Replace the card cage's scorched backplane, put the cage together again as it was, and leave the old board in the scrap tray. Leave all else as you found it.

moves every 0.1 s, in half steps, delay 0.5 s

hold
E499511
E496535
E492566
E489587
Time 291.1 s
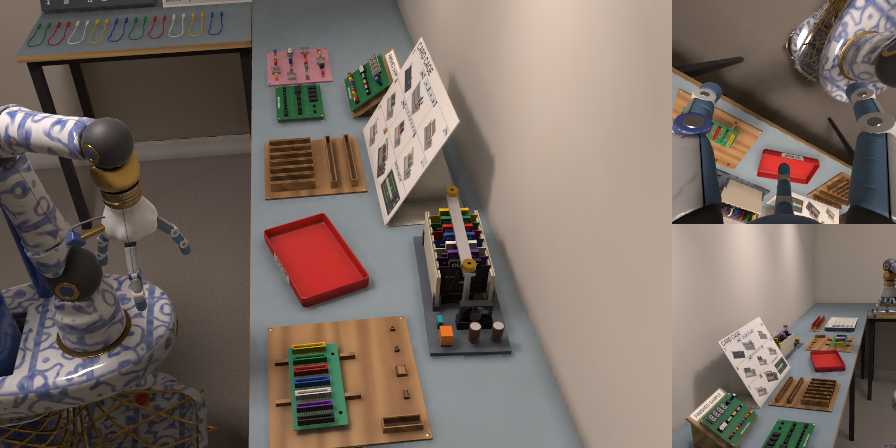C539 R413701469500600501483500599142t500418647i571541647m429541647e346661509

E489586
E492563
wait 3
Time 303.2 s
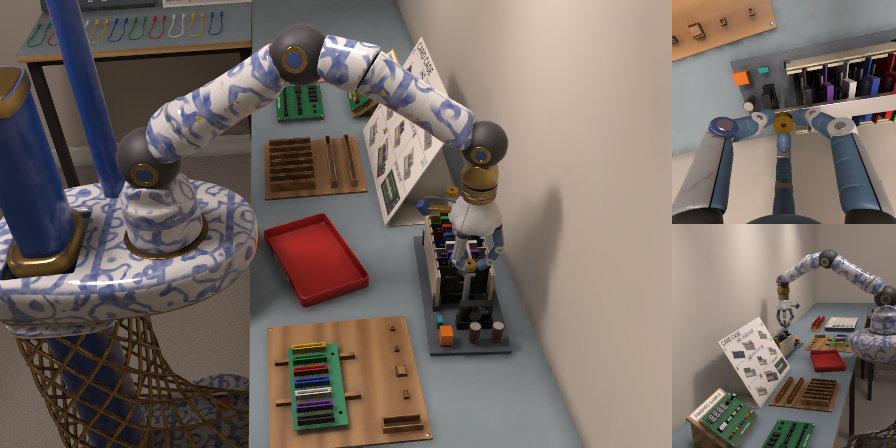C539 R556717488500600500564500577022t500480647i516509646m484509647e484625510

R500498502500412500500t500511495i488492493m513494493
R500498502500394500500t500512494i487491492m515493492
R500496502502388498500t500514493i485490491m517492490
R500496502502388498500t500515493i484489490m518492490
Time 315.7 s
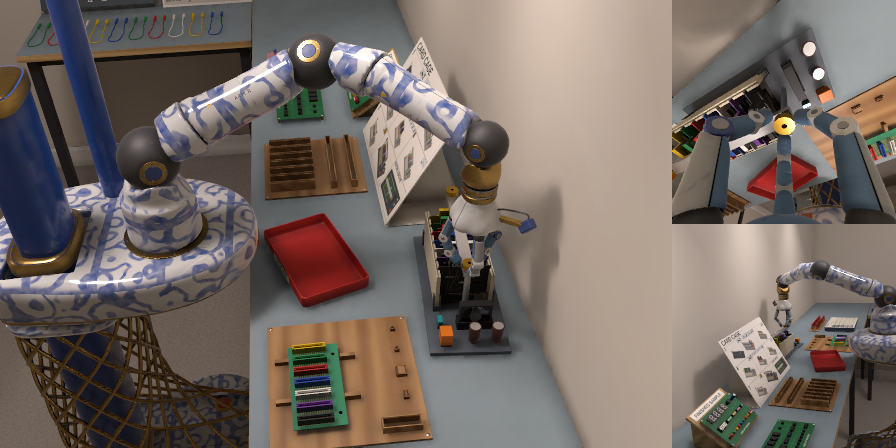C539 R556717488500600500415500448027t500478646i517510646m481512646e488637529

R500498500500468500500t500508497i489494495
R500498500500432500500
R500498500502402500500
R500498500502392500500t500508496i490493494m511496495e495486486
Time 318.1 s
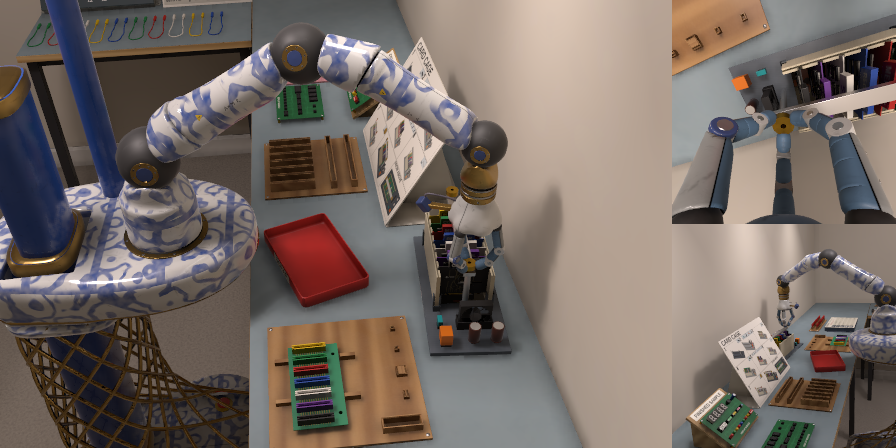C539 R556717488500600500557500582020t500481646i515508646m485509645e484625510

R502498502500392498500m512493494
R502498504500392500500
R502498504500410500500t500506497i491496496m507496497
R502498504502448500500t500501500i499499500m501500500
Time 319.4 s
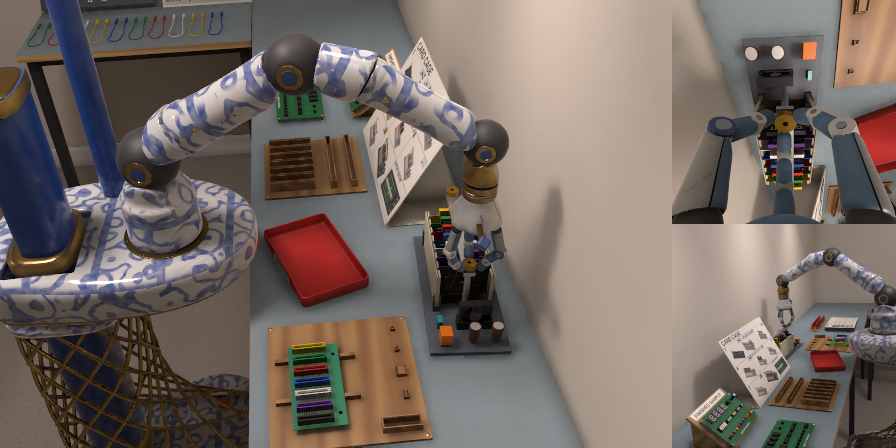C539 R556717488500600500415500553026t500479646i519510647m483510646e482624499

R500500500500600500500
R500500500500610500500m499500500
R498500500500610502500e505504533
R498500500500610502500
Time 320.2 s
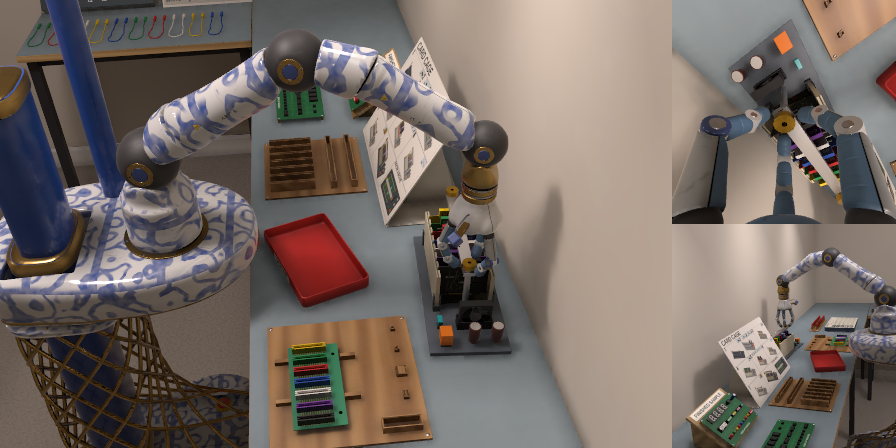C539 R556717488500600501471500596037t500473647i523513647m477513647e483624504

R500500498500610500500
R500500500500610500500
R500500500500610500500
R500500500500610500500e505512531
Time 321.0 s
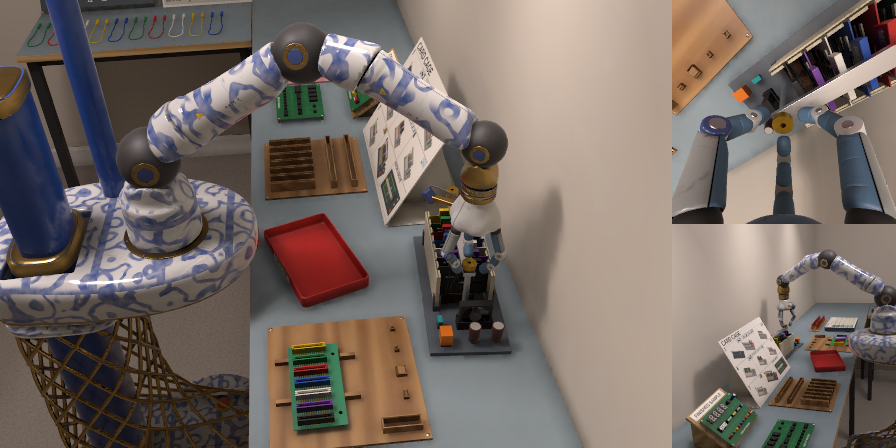C539 R556717488501600500596499527037t500473647i523513647m477513647e484626514

R500500500500608500500
R500500500500610500500
R500500498500610500500
R500500498498610500500e506520525
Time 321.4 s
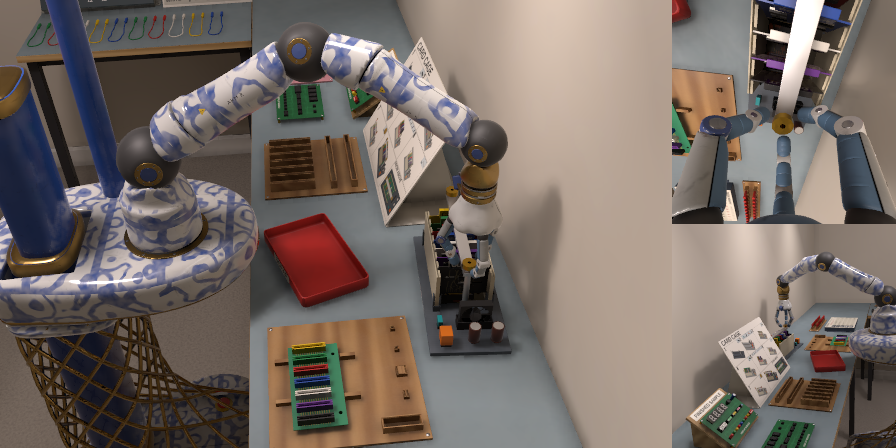C539 R556717488500600500587499450037t500473647i523513647m477513647e486629520

R500500500498610500500
R500498502498610500500
R498500500500608500500
R500500498500608500500t500502500
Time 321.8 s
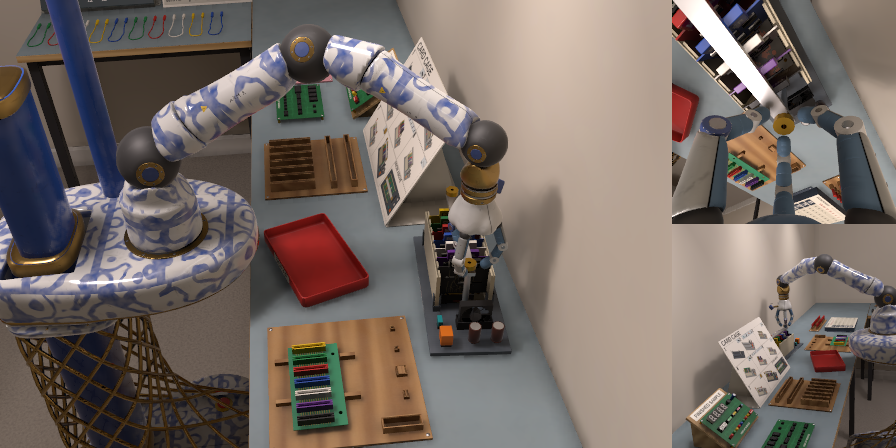C539 R556717488500600500526500403037t500473647i523513647m477513647e487632523

R500500500500584500500t500506500i496497500m504498500
R500498500498544500500
R498500500498514500500t500506500i495497500m504498500
Rt500505500i495498500m504498500
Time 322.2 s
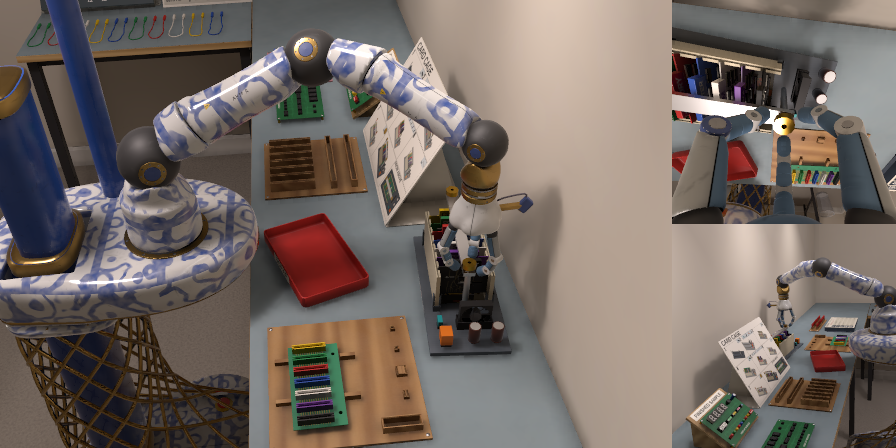C539 R556717488500600500449500414037t500473647i523513647m477513647e488635528

R500500500i496498500m504498500
Rt500503499i497498499m503498499e502506504
Rt500507496i492495495m508495496
Rt500511494i488493493m512493493
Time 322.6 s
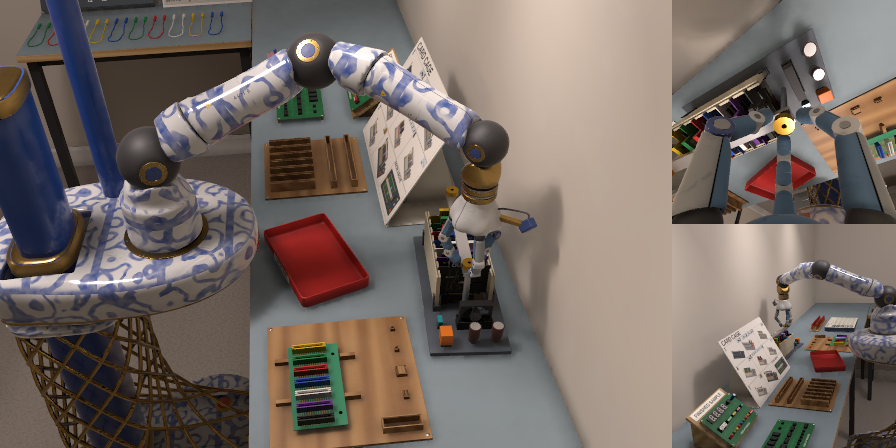C539 R556717488500600500415499448029t500479647i520511647m480512647e488637529

Rt500509496i490494495m510494495
R500498500500494500500t500510495i488492493m512493493
R500496500500486500500t500511495i487491493m513492493
R500496500502460500500i487491492
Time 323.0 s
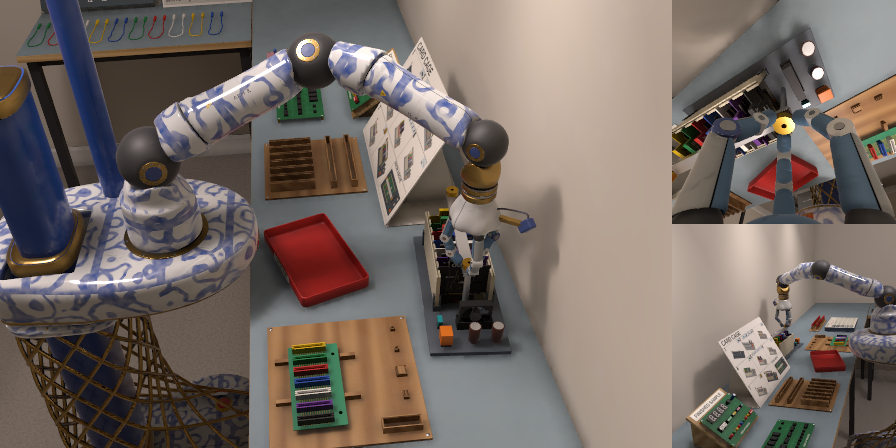C539 R556717488500600499415499448022t500482647i516510647m483510647e488638530

R500496500502426500500
R500496500500400500500
R500496500500392500500
R500496500502392500500e493484485
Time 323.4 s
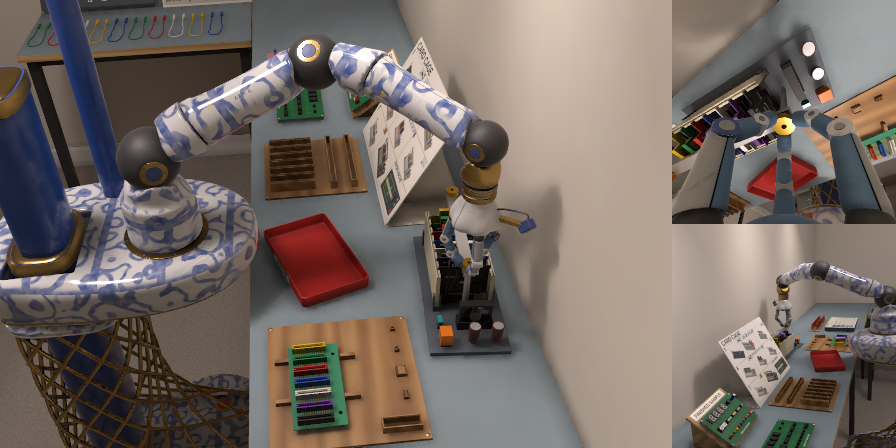C539 R556717488500600499416499445020t500483646i515510646m484510646e488637529

R500496500502392500500
R500498500502392500500
R500496500500392500500
R500496500500390500500t500512494i489490493
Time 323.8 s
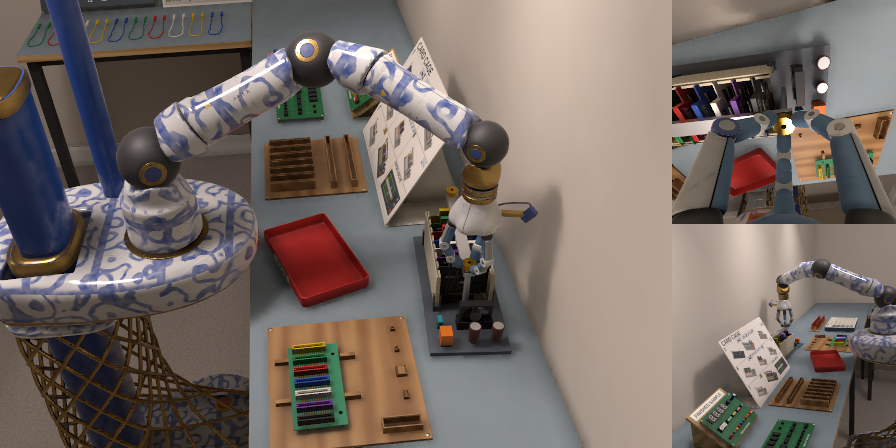C539 R556717488500600499457499410020t500483646i515510645m484509646e487634526

R500498500502392500500e496488482
R500496500502392500500
R500496500502392500500
R500498500500392500500
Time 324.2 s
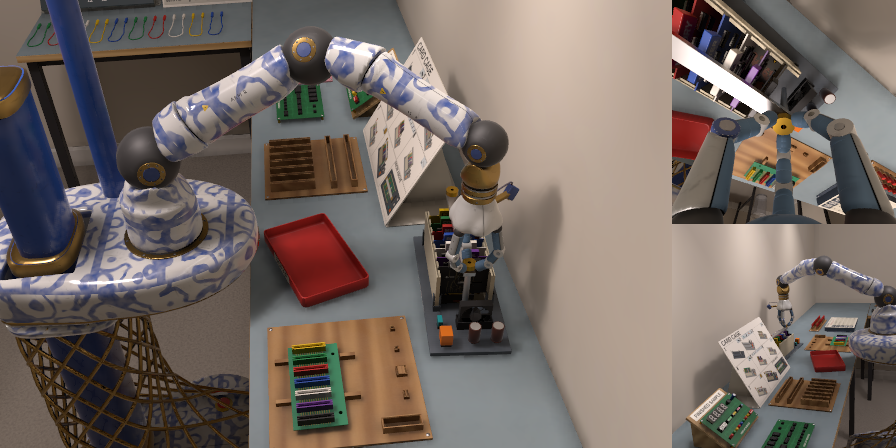C539 R556717488500600500533500406020t500483646i514510645m484509646e486631522

R500498500500390500500
R500496500500392500500
R500496500502392500500e496492480
R500498502502392500500
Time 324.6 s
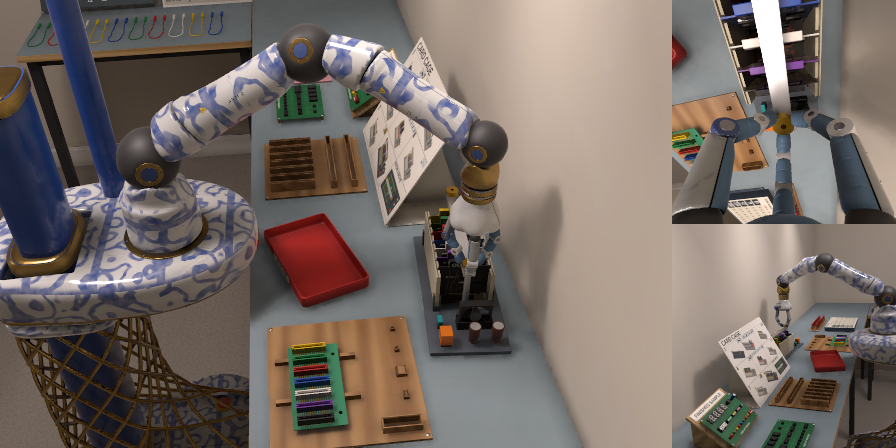C539 R556717488500600500590500456020t500482646i515509645m484509646e485628518

R500498502500392500500
R502496502500390500500
R502496500502392500500
R502498500502392500500
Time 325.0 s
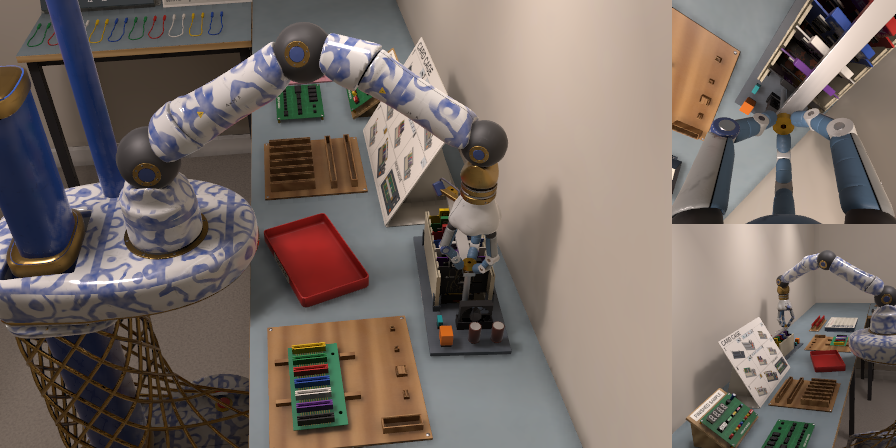C539 R556717488500600500595500532020t500482646i515509645m484509645e484626513

R500498502500392500500
R502498502500392500500e495496484
R502498502502392500500
R502498502502392500500
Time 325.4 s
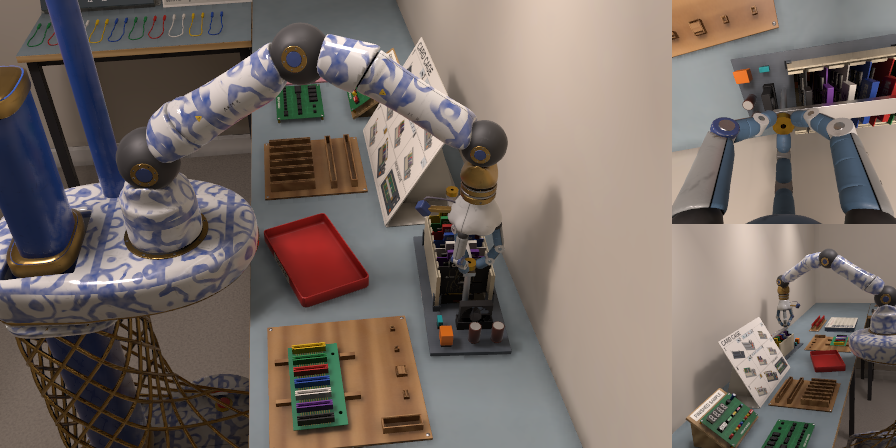C539 R556717488500600500544500590019t500482646i515508645m485509645e483625508

R502496502502392498500m510492494
R502496502500416498500t500506497i494496497m505496497
R502498502500456500500t500499500i499500500m500499500
R502498502500484500500t500498500i501500500m499500500
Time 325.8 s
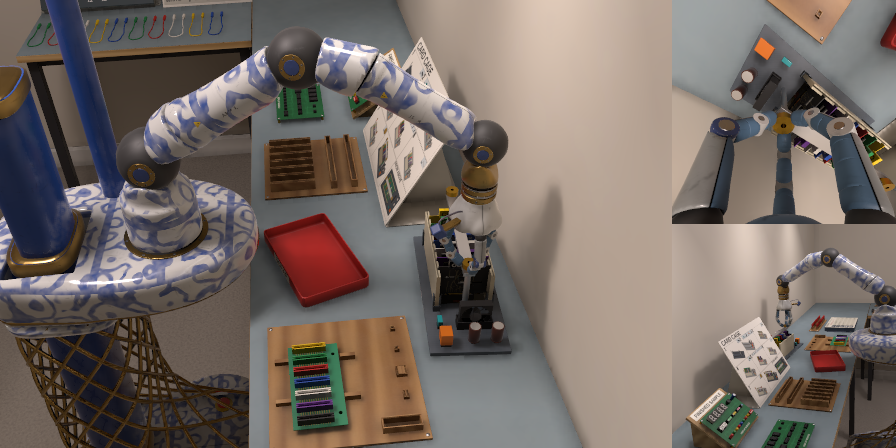C539 R556717488499600500469500595020t500482646i516508646m485509645e483624503

Rt500498500m499500500
Rt500498500i501500499m498501500
Rt500497500i501500499m497502500
Rt500494500i504502499m495503500
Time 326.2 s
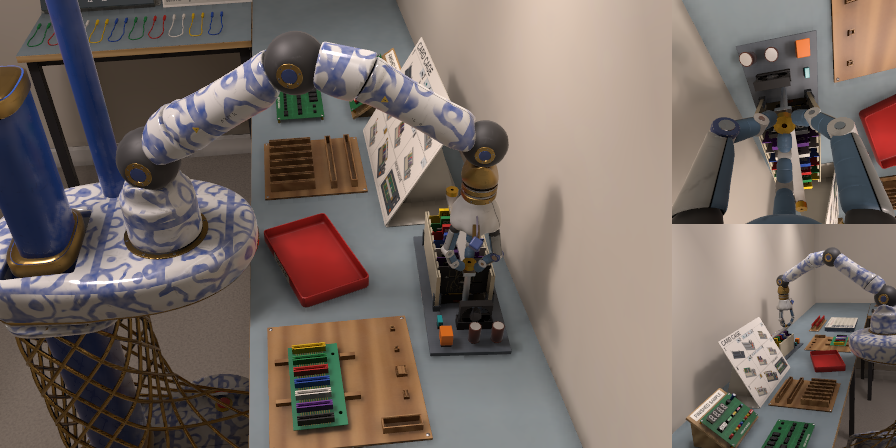C539 R556717488500600500417500556021t500482646i517509646m485510646e482624499

R498500500500508500500i504503500m495502501
R498500500500544500500
R498500500500584500500i501501501
R500500500500606500500m498501500e505504529
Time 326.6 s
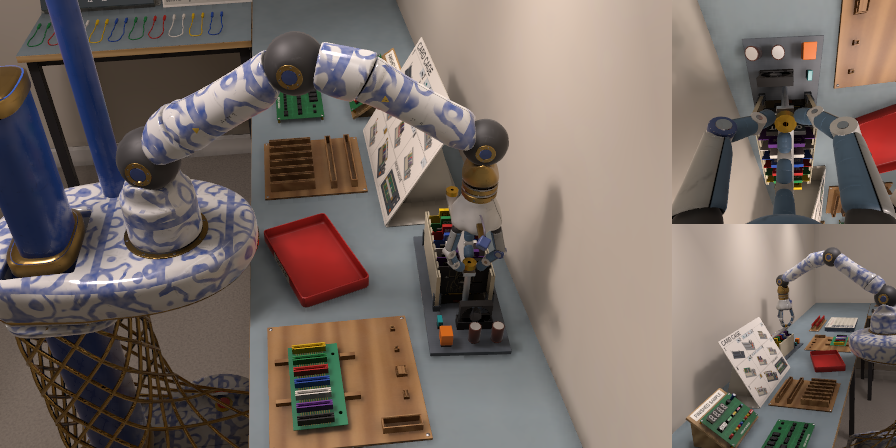C539 R556717488500600500415500553027t500479646i520511646m483511646e482624499

R500500500500610500500
R500498500500610500500
R500498500500610502500
R500500500500610502500
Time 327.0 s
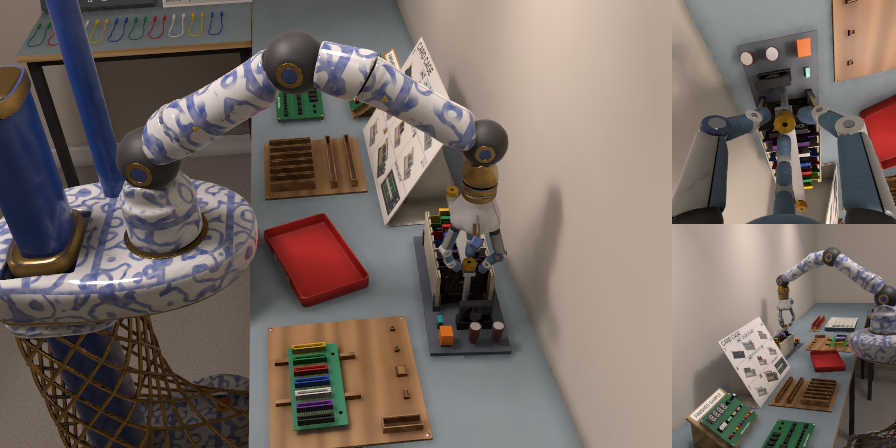C539 R556717488500600500435500576036t500474646i524514646m478513647e482623501

R500502500500610500500
R498500500498610500500
R498500498498610500500e505508531
R500500500500610500500
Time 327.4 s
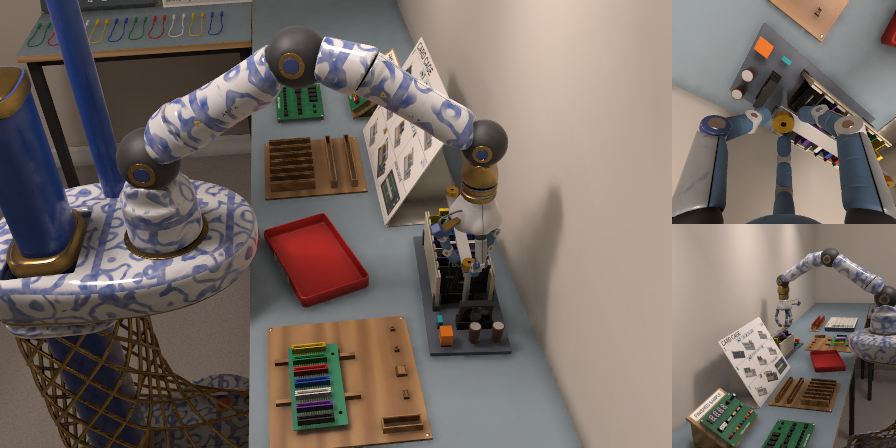C539 R556717488500600500509500600037t500474646i523513647m477513646e483624506

R500500500500610500500
R500500500500610500500
R500500500500610500500
R500498500498610500500
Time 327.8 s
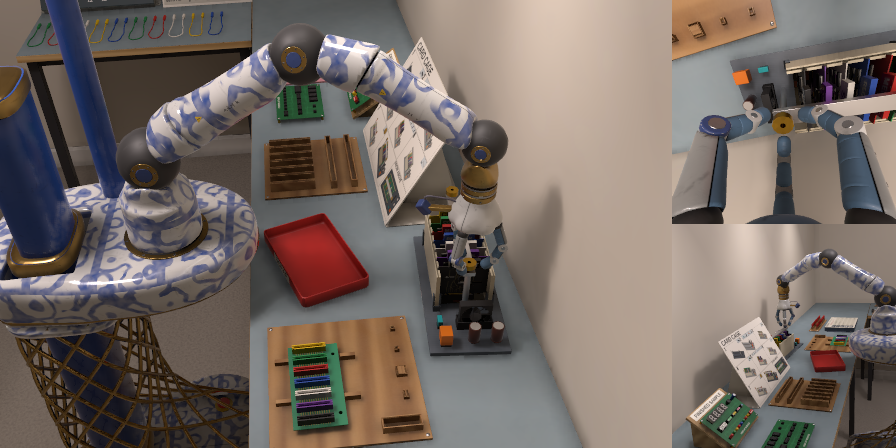C539 R556717488500600500577500564037t500474646i523513647m477513646e484625512

R498498500498610500500e505512529
R500500500500610500500
R500500498500610500500
R500500498500608500500
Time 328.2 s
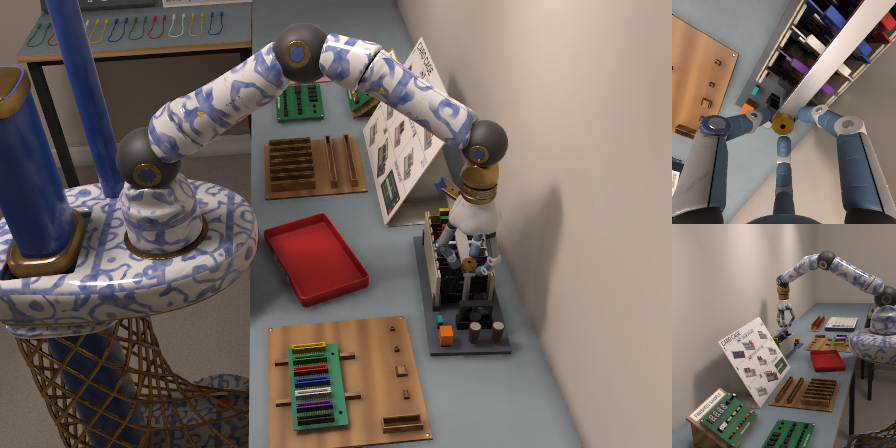C539 R556717488500600500599500490037t500474646i523513647m477513646e485627516

R500500498498610500500
R500500500498610500500e506518525
R498500500498610500500
R500500500498610500500
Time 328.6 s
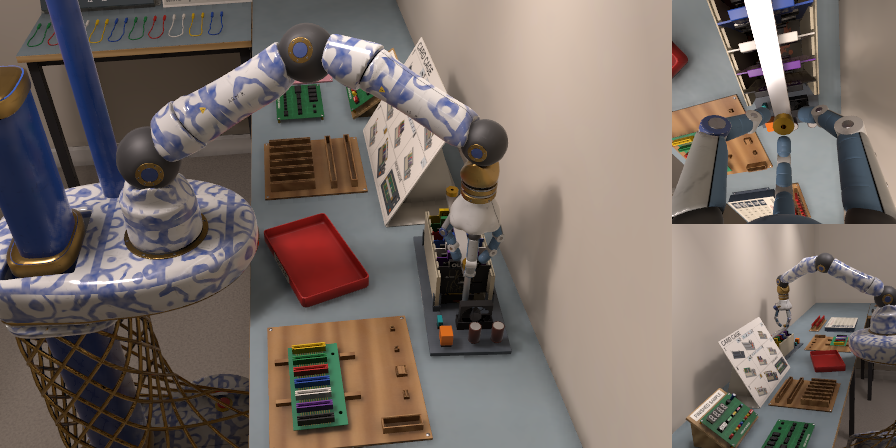C539 R556717488500600500562500422037t500474646i523513647m477513646e486630521

R498500500500610500500
R500500500500610498500
R500500498498604498500t500502500i497498499m502499500e504518518
R500500500498568500500t500504500i495497499m504498500
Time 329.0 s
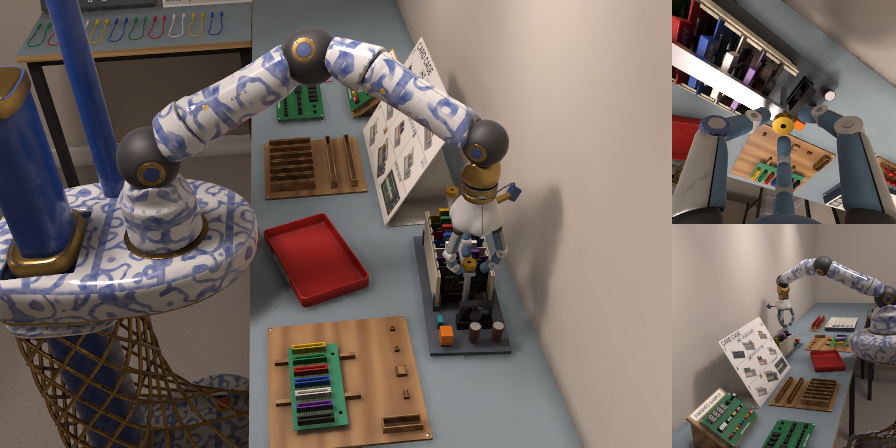C539 R556717488500600500488500401037t500474646i523513647m477513646e487633526

R500500500500528500500i495498500m504498500
R498500498500508500500t500504500i496498500m504498500
Rt500504500i496498500m504498500
R500498500t500504500i497498500m504498500
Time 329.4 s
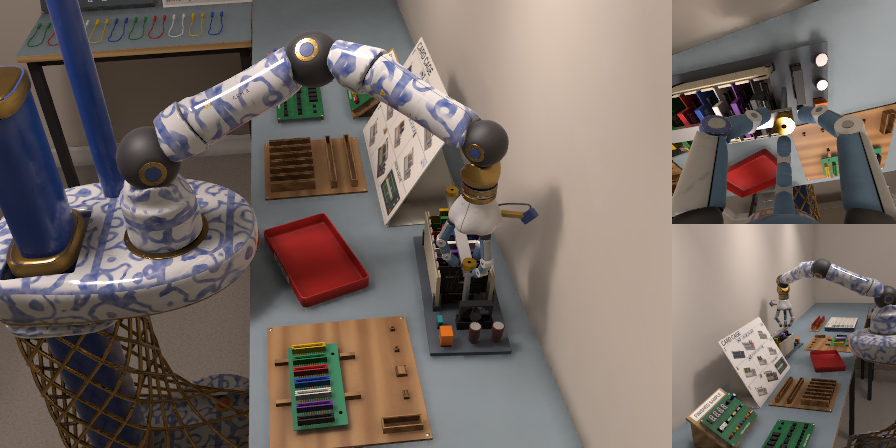C539 R556717488500600500422500438036t500474646i523513647m477513646e488637529

Rt500501500i498498499m502498499
Rt500504498i493496497m507496497
Rt500509496i488493494m512493494
R500500500500494500500t500510495i487493493m513492493
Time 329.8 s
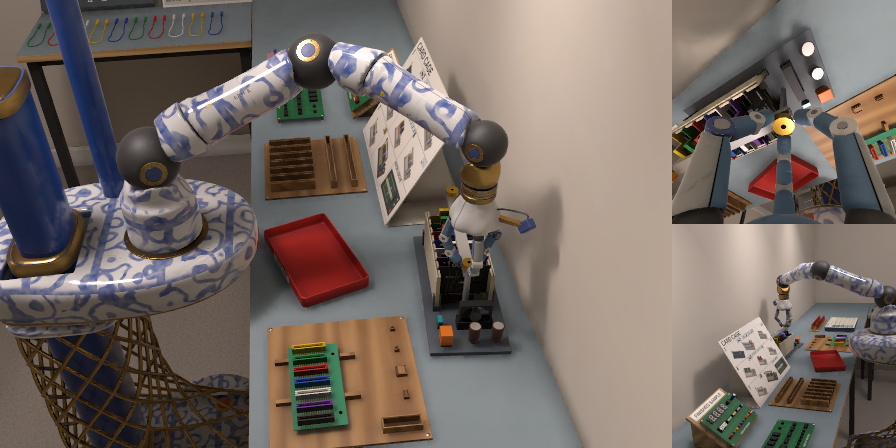C539 R556717488500600500414500449025t500480646i517510646m482511646e488637530

R500498500500488500500
R500498500500464500500
R500498502502428500500m513493493
R500496502502402500500
R500496502500392500500e495484488
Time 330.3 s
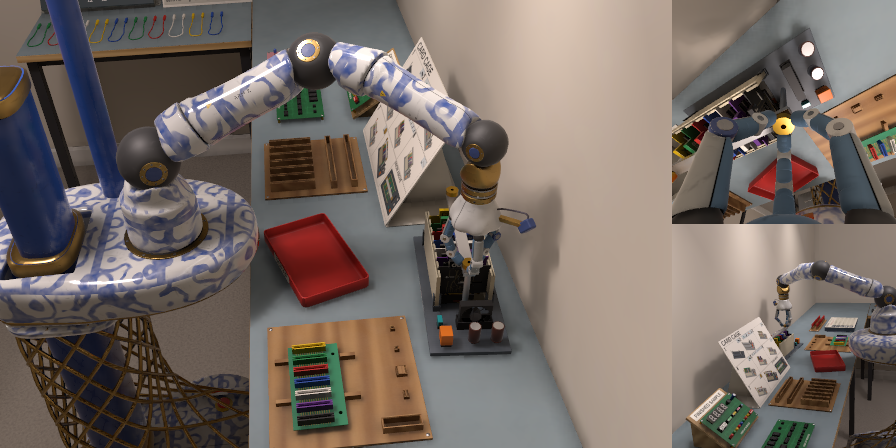C539 R556717488500600500415500447020t500482646i515508646m484509646e488637529

R498498500500392500500t500510495i487493493m514492492
R498498500500392500500
R498498500502392500500
R500496500502392500500
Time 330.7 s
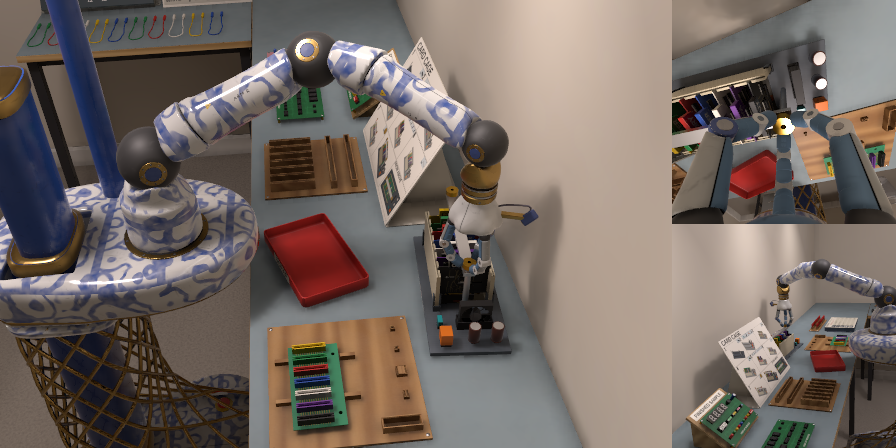C539 R556717488500600500447500415020t500482645i515508645m484509646e488635527

R500498500500392500500e497488484
R500498500500390500500
R500498500500392500500
R500498500502392502500
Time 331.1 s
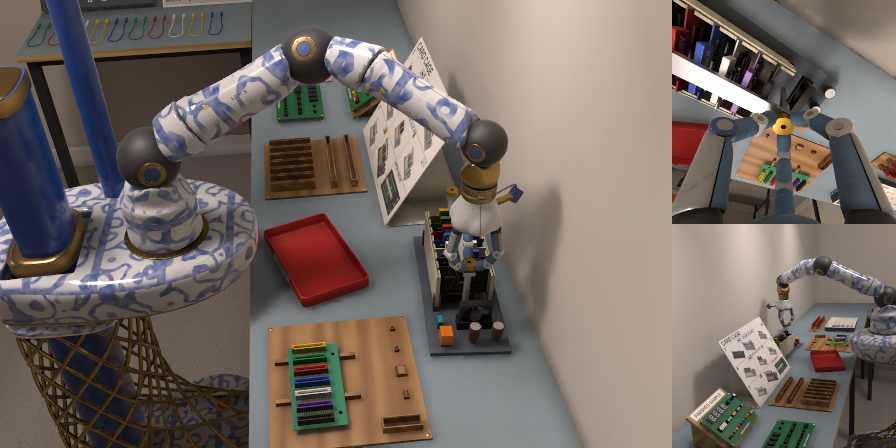C539 R556717488500600500521500402019t500482645i515508645m484509646e486631524

R500496500500392500500
R500498500500392500500
R500498500502392500500e496492482
R500498500502392500500
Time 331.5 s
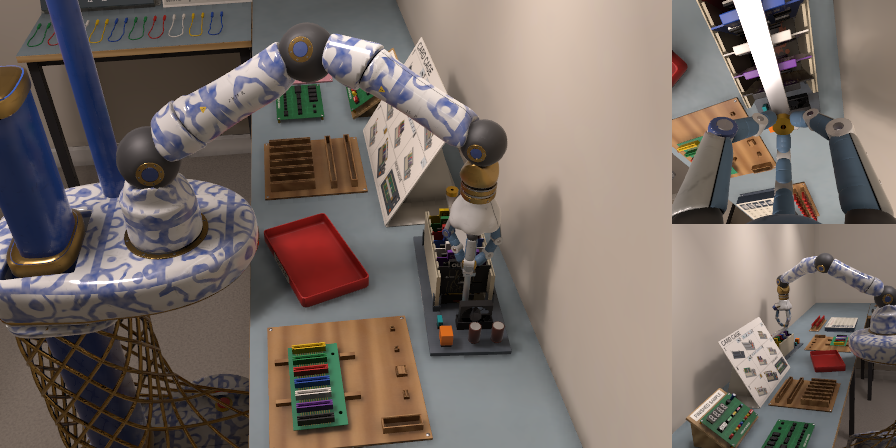C539 R556717488501600500584499446019t500482645i514508645m484509646e485629520

R500498500500392500500
R500498500500392500500
R502498500500390500500
R502498500500390500500
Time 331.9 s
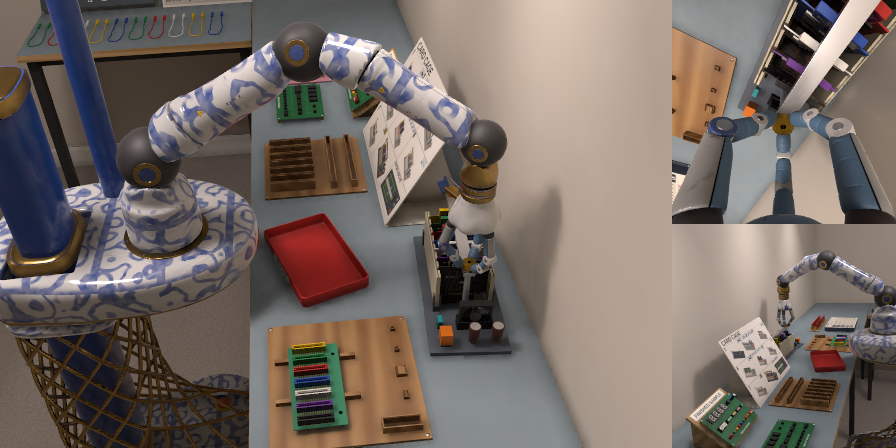C539 R556717488500600500598500521019t500481645i514508645m484508646e485626515

R502498500500392500500
R502498500502392500500e498498480
R504498500502392500500
R504498502500392500500
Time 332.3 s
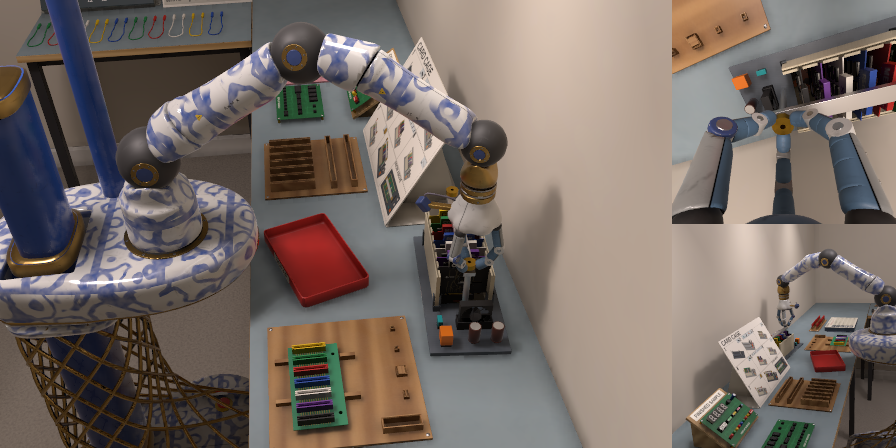C539 R556717488500600500555500583019t500481645i515508645m484508645e484625510

R504498502500392498500
R502498502502390498500
R502498502502412500500t500505498i492497497m506496497
R502498504500452500500t500499500i500499500m500499500
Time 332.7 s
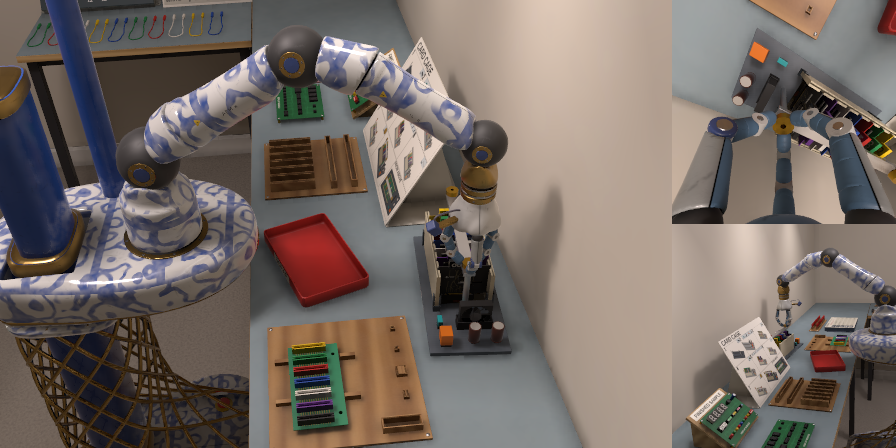C539 R556717488499600500481500598019t500482645i515508645m485509645e483624505

R502498504500482500500i501500500m499500500
Rt500498500m499500500
Rt500498500i500500499m498501500
Rt500497500i501501499m497502500
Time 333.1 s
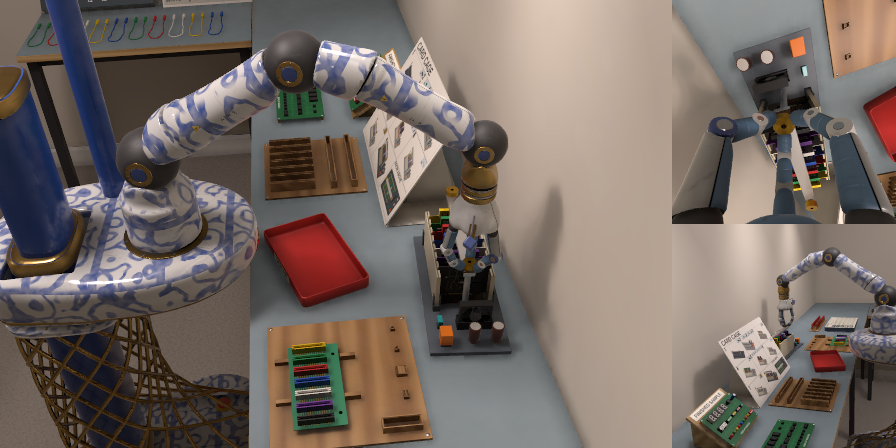C539 R556717488499600500420499560020t500482645i516508646m485509645e482624500

Ri502502499m496502500
R500500500500506500500
R500500500500540500500
R500500500500582500500t500499500i502501500m498501500
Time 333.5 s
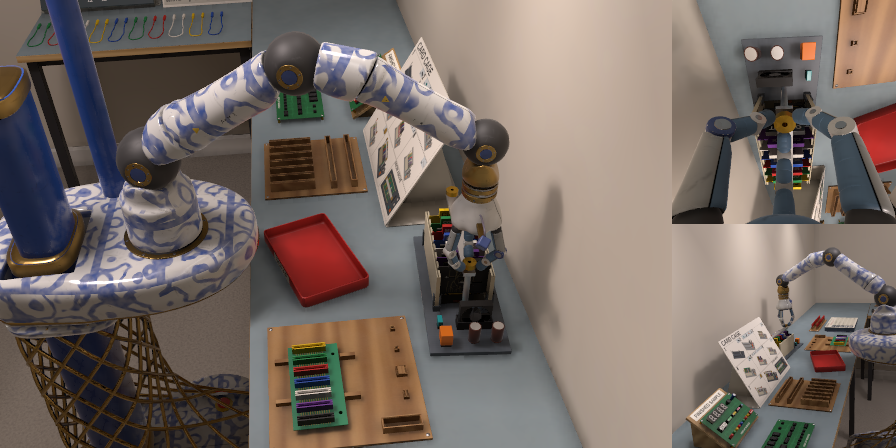C539 R556717488499600500415499553025t500479646i519509646m483510646e482624499

R500500500500604500500t500498501i502502501e503500528
R500500500500610500500t500497501m498501501
R500500500498610500500
R498500500498610500500
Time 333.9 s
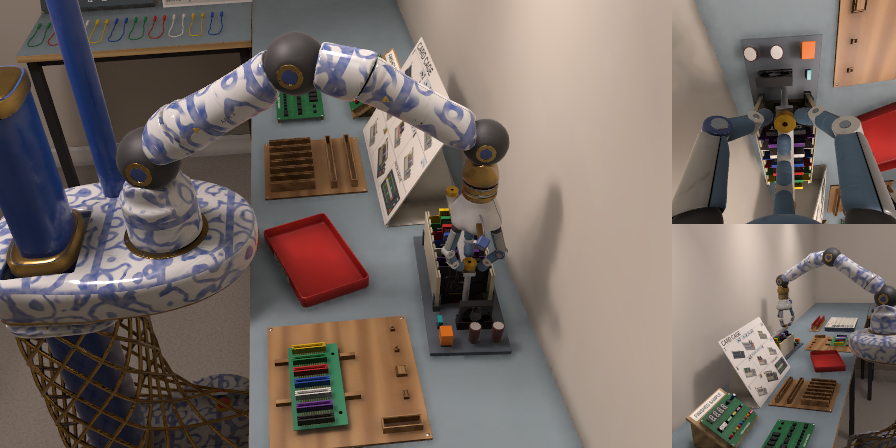C539 R556717488499600500422500562030t500477646i520511646m480512646e482624500

R498500500500610500500
R500500500500610500500
R500500498500610502500
R500498500500610500500
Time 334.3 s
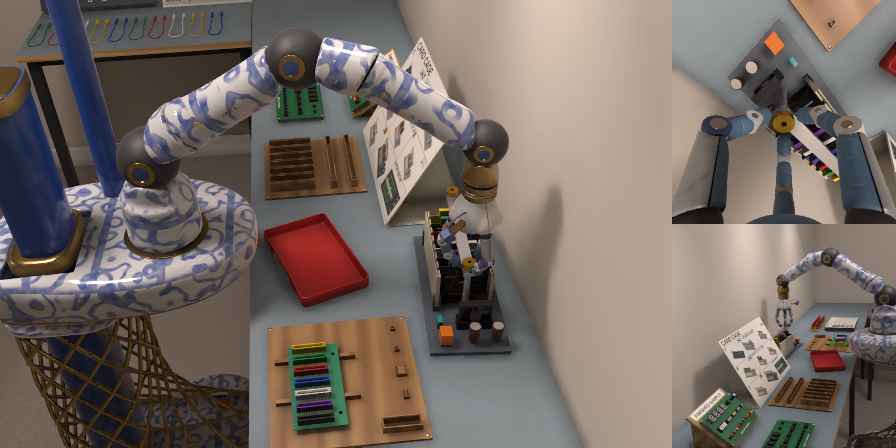C539 R556717488500600500487500599035t500474646i522513646m478513646e483624505

R500498500500610500500e505510531
R498500500500610500500
R500500500498610500500
R500500498498610500500
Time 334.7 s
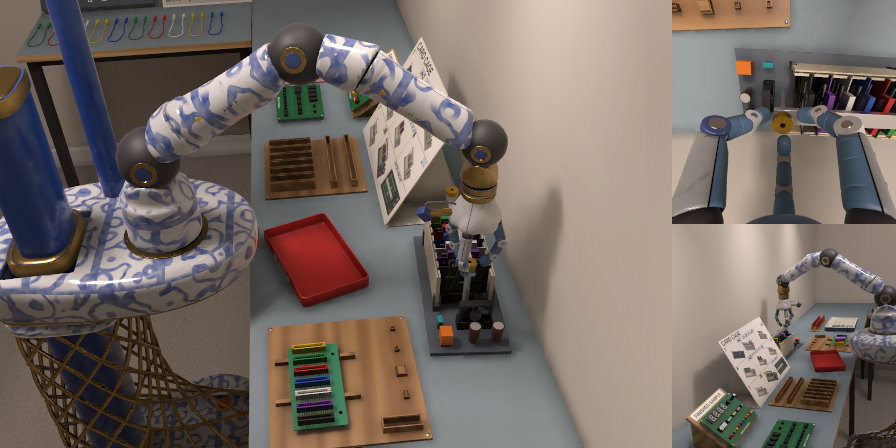C539 R556717488500600500561500579036t500474646i522513646m478513647e484625510

R500500500500610500500
R500500500500610500500
R498500500500610500500
R498500498498610500500
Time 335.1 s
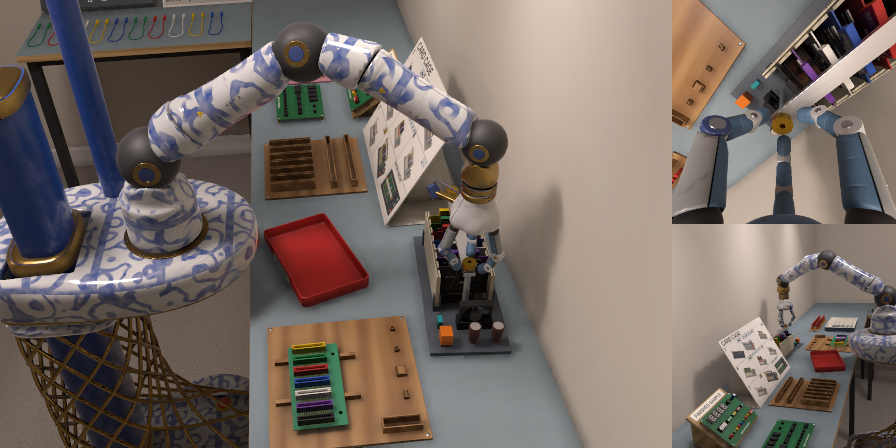C539 R556717488500600500599500511036t500474646i522513646m478513647e485627516

R500500498500608500500e506518525
R500500498500610500500
R500500500498610500500
R498500500498610500500
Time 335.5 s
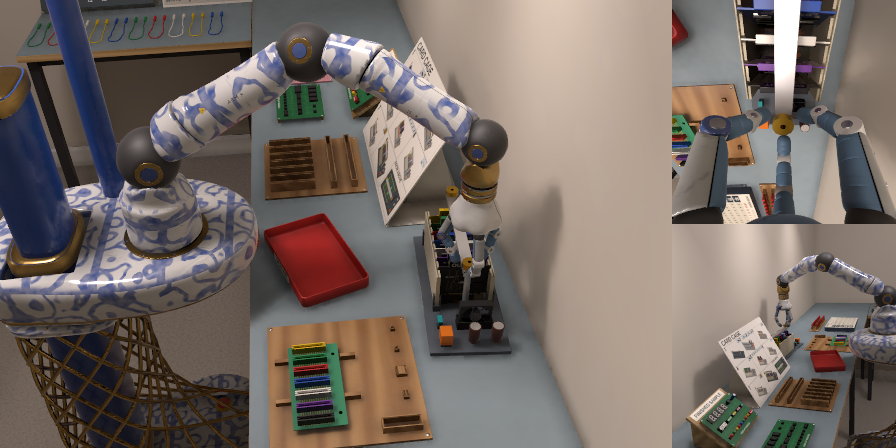C539 R556717488500600500578500437036t500474646i522513646m478513647e486629520

R500498500500610500500
R500500500500610500500
R500500500498610500500e504520520
R500500500498606500500t500502500i498499500m502499500
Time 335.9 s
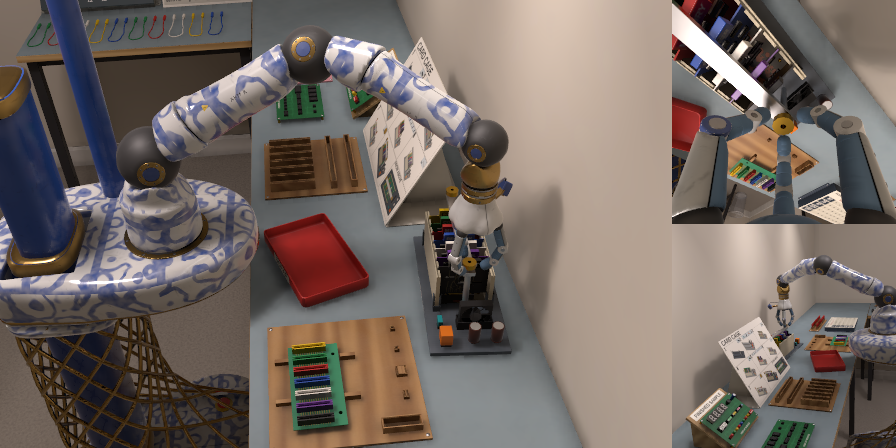C539 R556717488500600500510500401036t500474646i522513646m478513647e487632525

R500500500500572500500t500505500i496498500m504497500
R500498498500532500500m505497500
Rt500505500i496498500m505497500
Rt500505500i496498500m504498500
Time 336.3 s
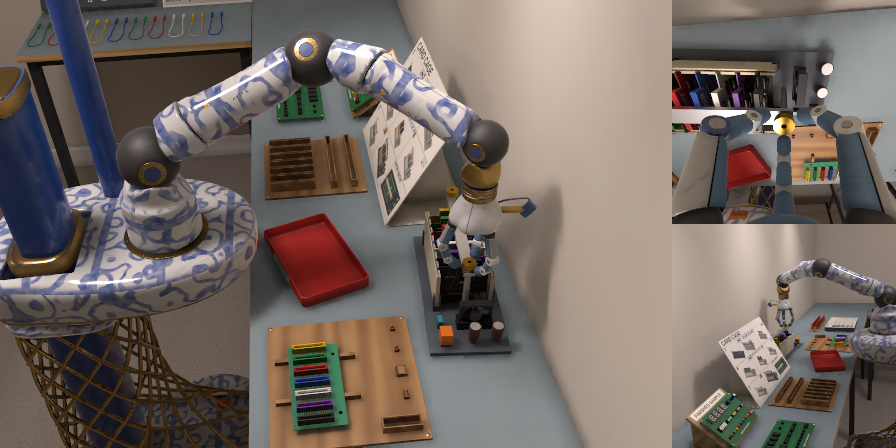C539 R556717488500600500436500423036t500474646i522513646m478513647e488636528

Rt500502499i497498499m504498498
Rt500505497i492495496m509495495
Rt500507496i490494494m511494493
R500500500500494500500i491495495m511494494
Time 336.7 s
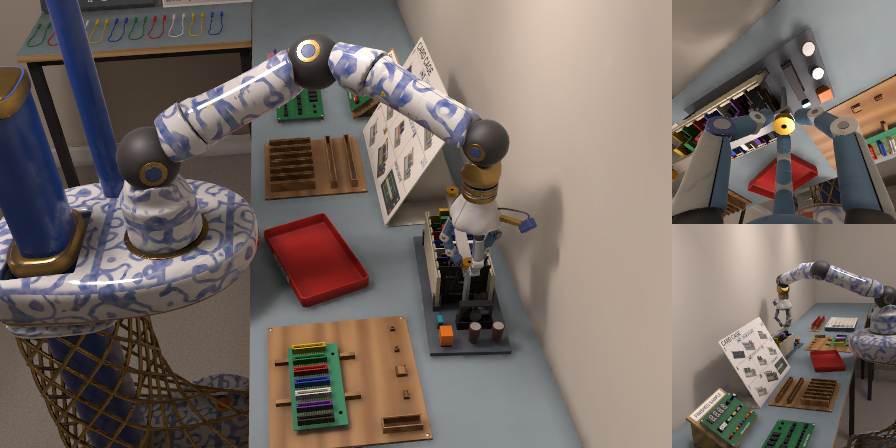C539 R556716488500600500414500448026t500479646i518511646m482510647e488637529

R500498500500482500500m510494495
R500498500500448500500i492495496
R500498500500414500500
R500498500500396500500m511495495e495486490
R500498500502392500500t500508497i490493495m513494494
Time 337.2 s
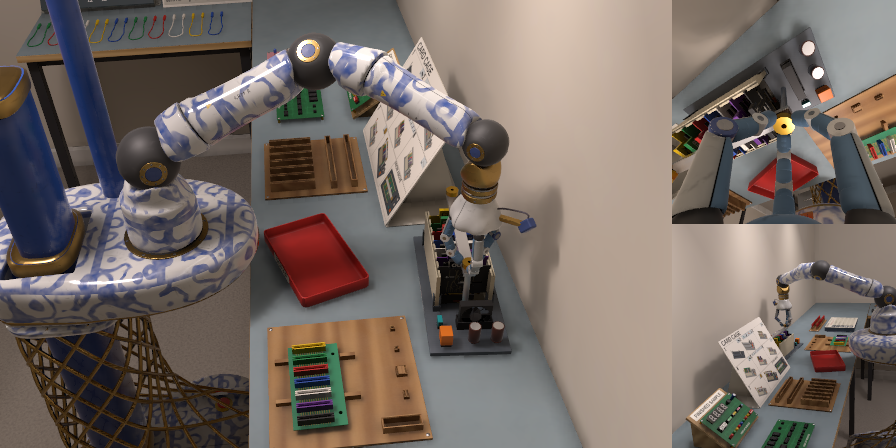C539 R556717488499600500415500448020t500482645i515509645m484509646e488637529

R500498500502392500500t500509496i489492494m515493493
R500498500502392500500i488492493m515493492
R500498500500392500500t500510495e495486486
R500498500500392500500
